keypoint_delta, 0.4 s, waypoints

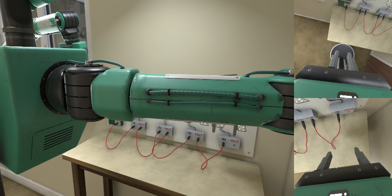R 326 314 729, 8 98 16, 90 0 -43, 70. L -310 68 847, 7 98 19, 92 1 -40, 26. Camera 532, 0 23 97, 100 0 0

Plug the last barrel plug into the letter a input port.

done
